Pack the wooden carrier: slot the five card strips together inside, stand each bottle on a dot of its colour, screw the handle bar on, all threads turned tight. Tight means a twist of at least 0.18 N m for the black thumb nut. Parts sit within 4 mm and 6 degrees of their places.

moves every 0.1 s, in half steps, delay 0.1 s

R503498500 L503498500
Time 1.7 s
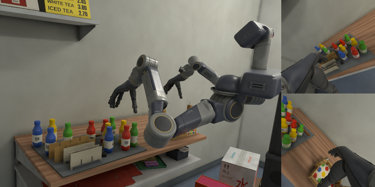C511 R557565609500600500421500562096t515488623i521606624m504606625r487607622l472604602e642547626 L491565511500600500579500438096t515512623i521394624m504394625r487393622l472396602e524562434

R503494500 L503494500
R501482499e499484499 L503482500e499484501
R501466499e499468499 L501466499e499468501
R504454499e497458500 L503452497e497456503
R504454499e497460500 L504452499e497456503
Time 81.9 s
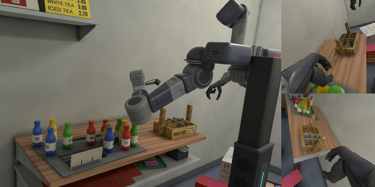C511 R643577676500600500401500517038t515521624i524573625m507573625r491540566l479539560e698558612 L510582574513599508497509400017t515469624i524437625m506437625r490460566l478461560e508558471

L429524415497474495500e552512434
L430524417497474495500e552510444
L429524418498472497500e550508453
L429526418498472497500e547508459
L429526415496474498500e543508467
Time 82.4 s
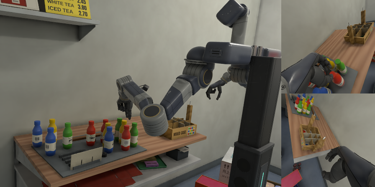C511 R643577676500600500401500517038t515521624i524573625m507573625r491540566l479539560e698557612 L491589552515598510523507403017t515469624i524437625m506437625r490460566l478461560e523561456

L429526415496474498500e536504474
L430526417498474497500e531500477
L430528417498474497500e524500482
L432530418498472497500e518500488
L430530419498472497500e513500491
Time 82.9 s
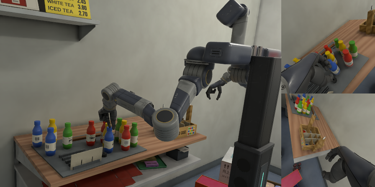C511 R643577676500600500401500517038t515521624i524573625m507573625r491540566l479539560e698557612 L471597530516598512546503411017t515469624i524437625m506437625r490460566l478461560e531562450

L432532418497474499500e507500496
L433536420497474499500e502500499
L437538422498476497500e497500502
L443542432498478497500e493502507
L463544455497486499500e496508508
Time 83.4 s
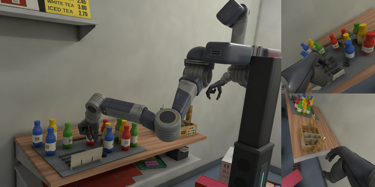C511 R643577676500600500401500517038t515521624i524573625m507573625r491540566l479539560e698557612 L453607509516598514566500425017t515469624i524437625m506437625r490460566l478461560e531562450

L484538479498494501500e500510507
L496522493
L501506497
hold
hold
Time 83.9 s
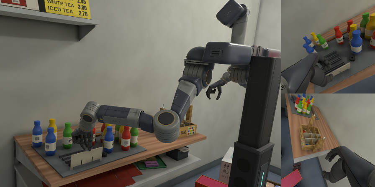C511 R643577676500600500401500517038t515521624i524573625m507573625r491540566l479539560e698557612 L451613506515598514568500426017t515469624i524437625m506437625r490460566l478461560e531564451

hold
hold
hold
L501498502
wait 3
L502512499t500496501i500504501m500505500
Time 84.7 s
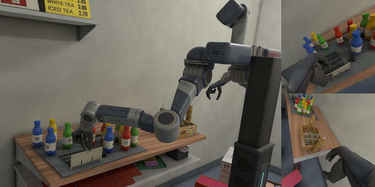C511 R643577676500600500401500517038t515521624i524573625m507573625r491540566l479539560e698557612 L451613507515598514568500426017t515469624i524437625m506437625r490460566l478461560e531564451

L502526499i500504501
L502532499t500496500i500506500m500506500
L502528499t500494499i500508499m500506499
L502516499t500494500i500507500m500506500
L502506499i500506500m501500500
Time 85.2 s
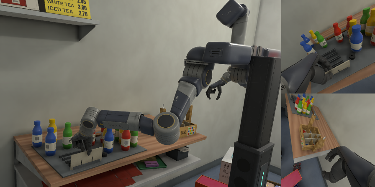C511 R643577676500600500401500517038t515521624i524573625m507573625r491540566l479539560e698557612 L451619507515598514568500426001t515462624i524445626m506445626r490460566l478461560e532567454

L503502498t500499500i500502499m500501500
Lt501493497i499505497m500504497r500500499l500500499
Lt501487494i498508496m499508496r500500497l501500497
Lt502482492i497510495m499509495
L505498497i497509496r500500497l501499497
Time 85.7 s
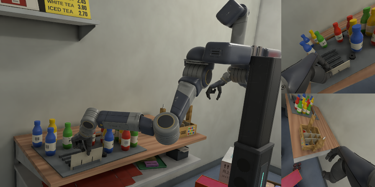C511 R643577676500600500401500517038t515521624i524573625m507573625r491540566l479539560e698557612 L451620507515598514568500427000t515461624i524448626m506447624r490460563l479461557e532567454

L505482497i498508496m500507497r500500497
L505458497i498508496r500500497l500500498
L511426505500502500500i498508496r500500497l500500498e494472480
L522414519500508500500e491466479
L535416539500514500500i499505497r500499497l500499498e489468483
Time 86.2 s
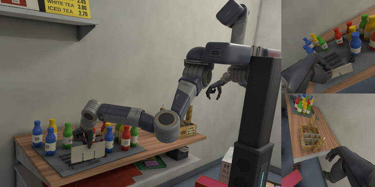C511 R643576676500600500401500517038t515521624i524573625m507573625r491540566l479539560e698557612 L453607509515598513566500425000t514462624i523450625m507448625r490460559l479460554e531562450

L545424554500518500500e488474489
L553434566499522498500e485478495
L558440570499524498500t504482493i499505497r499499499l500499498e479480502
L563448571500526500500e476482504
L566454574498526501500e472484509
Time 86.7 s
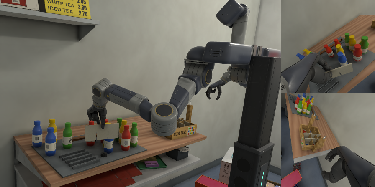C511 R643577676500600500401500517038t515521624i524573625m507573625r491540566l479539560e698557612 L468589526518598509549499413000t515462624i524450625m507447625r490459557l478458551e527556449

L567460576497526499500i498505497r500498499e465484516
L565462577499526498500e459482522
L566464578500528500500e457482529
L566466578500528500500e452482536
L568468577499526498500e449482543
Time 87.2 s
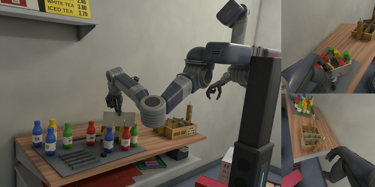C511 R643577676500600500401500517038t515521624i524573625m507573625r491540566l479539560e698557612 L486579548519598502526497403000t515461624i523450625m507447625r490457556l478458551e515551456

L569470579499526498500e448480551
L569472579500528500500e448480559
L569474579498528501500e446476567
L569474579498528501500e448476577
L567474580500528500500e452474584
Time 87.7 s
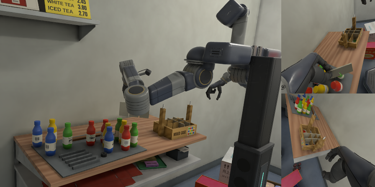C511 R643577676500600500401500517038t515521624i524573625m507573625r491540566l479539560e698557612 L504572569518598495500495400000t515461624i523450625m507447625r490457556l478458551e501544473

L567476580499526498500e459476590
L569478579499526498500e466478597
L571478578500528500500e474476601
L571478578500528500500e482476608
L569480579500528500500t505481493i499505497e492476611
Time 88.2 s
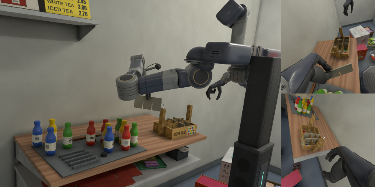C511 R643577676500600500401500517038t515521624i524573625m507573625r491540566l479539560e698558612 L523566592516598489474493404000t515461624i523450625m507447625r490457556l478458551e492537500

L569480579500528500500e502478612
L569480579500528500500e512478612
L571482578498528501500e522478613
L572488580498528501500e532480611
L572494580500528500500e543482608
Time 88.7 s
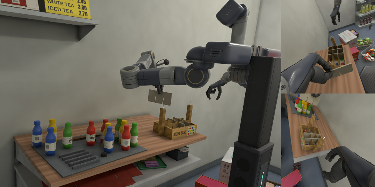C511 R643577676500600500401500517038t515521624i524573625m507573625r491540566l479539560e698557611 L542561614512598483449491414000t515462624i524450625m507447625r490457556l478458551e496531531

L569504579500528500500e553490602
L567518576500526500500e562500598
L563536571500524500500e567508587
L559554564500522500500i499504498m498508496e571512578
L549572552500520500500e567522561
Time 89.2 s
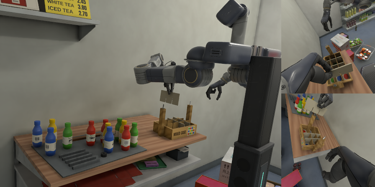C511 R643577676500600500401500517038t515521624i524573625m507573625r491540566l479539560e698557611 L560568635508597478430490430000t515462624i524450625m507447625r490457556l478458551e513530557

L536588541500516500500e561532546
L522598526500510500500e548540526
L513598513i498504497m500507496e534540516
L505582504503502501500
L502560499i498507496
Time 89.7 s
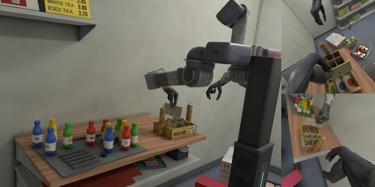C511 R643577676500600500401500517038t515521624i524573625m507573625r491540566l479539560e698558611 L566593642506597477424490436000t516460624i524446626m506447625r490457556l478458551e525540564

L499534496i498510496
L499514496
L501502497
L501500497
hold
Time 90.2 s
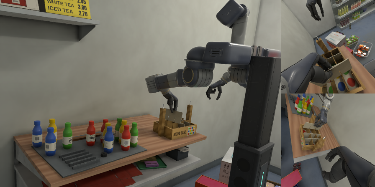C511 R643577676500600500401500517038t515521624i524573625m507573625r491540566l479539560e698558611 L566598642506597478424490436000t516459624i525446626m506447625r490457556l478458551e526543564

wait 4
L498496494
hold
hold
Lt502484493
hold
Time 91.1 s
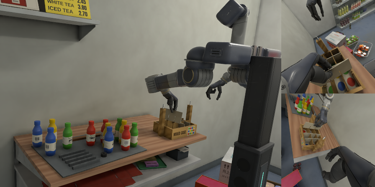C511 R643577676500600500401500517038t515521624i524573625m507573625r491540566l479539560e698558611 L566598642506597478424490436000t516459624i525446626m506447625r490457556l478458551e525543563

hold
L499500496506508498500
L498500494512516497500
L498498494511512498500
hold
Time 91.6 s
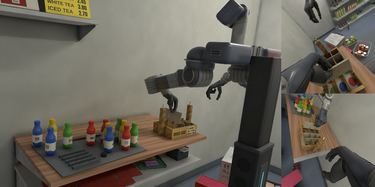C511 R643577676500600500401500517038t515521624i524573625m507573625r491540566l479539560e698558611 L565598642506598483419495442000t516459623i525446626m506447625r490457556l478458551e524544562

hold
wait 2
L499502496500498500500
L498506497502498499500
L498508497
L499508496
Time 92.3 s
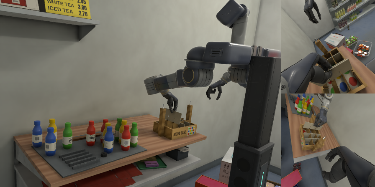C511 R643577676500600500401500517038t515521624i524573625m507573625r491540566l479539560e698558611 L565599642506599484419495441000t516459623i525446626m506447625r490457556l478458551e524545562

L499510496
L497512495t502484494i497511496
L497514495
L498514494
L498512494
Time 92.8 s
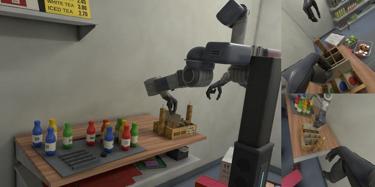C511 R643577676500600500401500517038t515521624i524573625m507573625r491540566l479539560e698558611 L565603642506599484419496441000t516460624i525447626m506447625r490457556l478458551e525547561

L497510492
L496510493
L494512492
hold
L495508496
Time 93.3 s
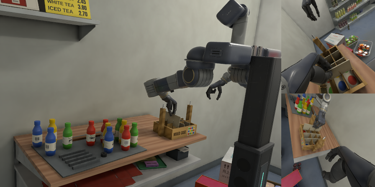C511 R643577676500600500401500517038t515521624i524573625m507573625r491540566l479539560e698558612 L564605641506599484419496441000t516460624i525447626m506447624r490457556l478458551e524548560

hold
Lm500506497
hold
L503494498
L506488498501498502500
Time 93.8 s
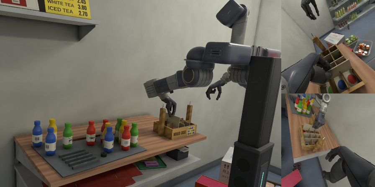C511 R643577676500600500401500517038t515521624i524573625m507573625r491540566l479539560e698558612 L564606641506599484419496441000t516460624i525447626m507447625r490457556l478458551e525548560

L504484499
L502486499
hold
L501496497
hold
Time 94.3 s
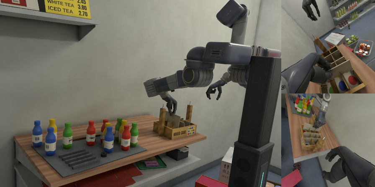C511 R643577676500600500401500517038t515521624i524573625m507573625r491540566l479539560e698558611 L564603642506599485420495440000t516460624i525447626m507447625r490457556l478458551e524547561

hold
L501496497497496502500
L502496499496492505500
L502500496498494504500
L501502494
L498506494
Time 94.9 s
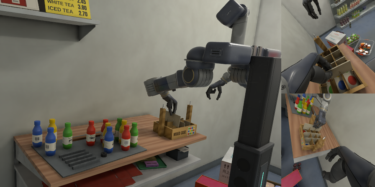C511 R643577676500600500401500517038t515521624i524573625m507573625r491540566l479539560e698558611 L565603642504598483422492437000t516460624i525448626m507446625r490457556l478458551e524547561

L497506495
L496508493
L496508493e500498500
L497504495
Li496511495m499507497
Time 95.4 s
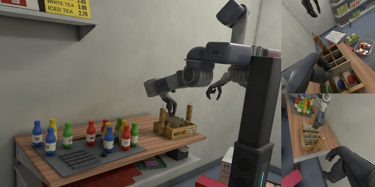C511 R643577676500600500401500517038t515521624i524573625m507573625r491540566l479539560e698557611 L564606641504598483422492437000t516460624i525447626m507447625r490457556l478458551e524547560

hold
hold
L497504492501500497500
L493512490
L493520490501500497500
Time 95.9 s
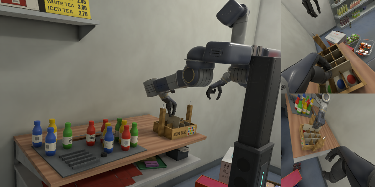C511 R643577676500600500401500517038t515521624i524573625m507573625r491540566l479539560e698557611 L563607641505598483422493437000t515460624i524447626m507447625r490457556l478458551e523548560

L494526492
L498532494
L499538496
L501538497
L498536497
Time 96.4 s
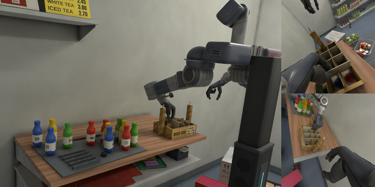C511 R643577676500600500401500517038t515521624i524573625m507573625r491540566l479539560e698557611 L563615640506598483422494437000t515460624i524448626m507447625r490457556l478458551e526552559

L499528496
L499522496
hold
hold
hold
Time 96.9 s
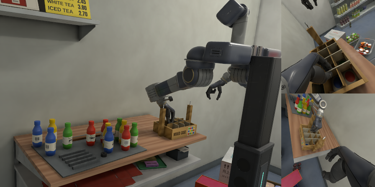C511 R643577676500600500401500517038t515521624i524573625m507573625r491540566l479539560e698557611 L562619640506598483422494437000t515460624i524448625m507447625r490457556l478458551e527553559

hold
Lt502491497i499505498m500503499
L499502496t499500500i500500501m500501500
Lt500501500i500499500m500499500
L501500494t500502500i500497500m500497500
L501494494t500503500i500496499m500496500
L499484496t500508500i501487500m500492500r500501502l500501501
L499460498t500516500i500481498m500485500r500503503l501503503e488480503
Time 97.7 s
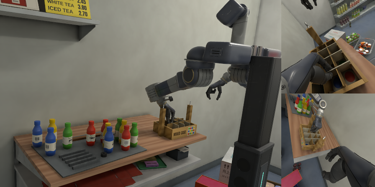C511 R643577676500600500401500517038t515521624i524573625m507573625r491540566l479539560e698557611 L563618640506598483422494437005t515464624i524445626m507443625r490457556l478458551e527553559

L501436497t500515500i500482499m500484500r500501505l501502505e481470503
L499414496t500510500r500501503l500501503e477462505
L498398494i500496500r500500502l500500502e476456504
L493392490500496500500t500502500r500500502l500500502e471454495
L485396481500490500500r500500502e464458485
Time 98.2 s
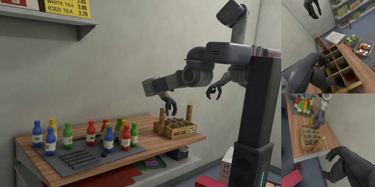C511 R643577676500600500401500517038t515521624i524573625m507573625r491540566l479539560e698558611 L562597640506598483423494437040t515480624i524425625m507426625r490459561l478461556e519543558

L471404467501484502500r500500502l501500502e453466469
L457414454501476502500r500500502e442466452
L445434443499470503500r500500502l500500502
L439452437499466503500r500500502l500500502
L437470434501464504500
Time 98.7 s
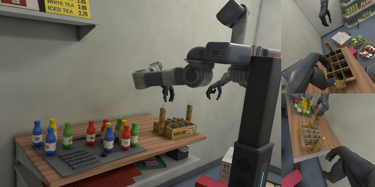C511 R643577676500600500401500517038t515521624i524573625m507573625r491540566l479539560e698558611 L552575629507599485438493422041t515481624i524425625m507426625r490459565l478461559e503535543

L437482434502462503500r500501501e454492415
L439492433499464503500e461492416
L437498434499464503500e469498413
L437506434501464504500e476502413
L437510434501464504500e482504411
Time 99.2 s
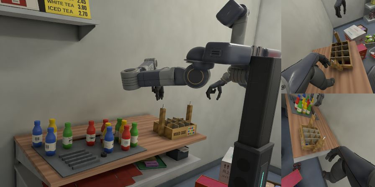C511 R643577676500600500401500517038t515521624i524573625m507573625r491540566l479539560e698557612 L534572612508599489469492405041t515481624i524425625m507426625r490460566l479461560e493534519

L437512434501464504500e490508416
L437516434501464504500e495508412
L437518434501462504500e500508413
L437520434501462504500e507514416
L437522434501464504500e512514420
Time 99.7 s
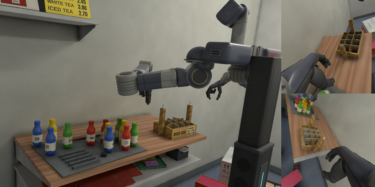C511 R643577676500600500401500517038t515521624i524573625m507573625r491540566l479539560e698557612 L517576594507600493504493400041t515481624i524425625m507426625r490460566l479461560e493537495

L439524433499464503500e517512424
L437524434501464504500e521512426
L438524435501464504500e524512431
L438522435501464504500e527514436
L438522435501464504500e530514440
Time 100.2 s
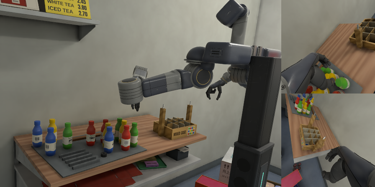C511 R643577676500600500401500517038t515521624i524573625m507573625r491540566l479539560e698557612 L500583577506600497538495408041t515481624i524425625m507426625r490460566l479461560e499541474

L439522433501464504500e533516445
L439522433501464504500e533516449
L438524435501462504500e532516457
L438524435501462504500e531514463
L438522435501464504500e531514467
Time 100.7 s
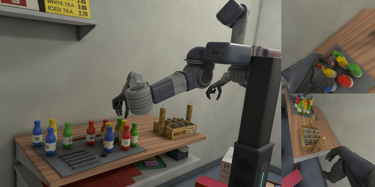C511 R643577676500600500401500517038t515521624i524573625m507573625r491540566l479539560e698557612 L482590559503600499568498426041t515481624i524425625m507426625r490460566l479461560e508545461

L442524438501466504500e530518473
L456528452501474502500e522518483
L473530470501484502500
L488518486
hold
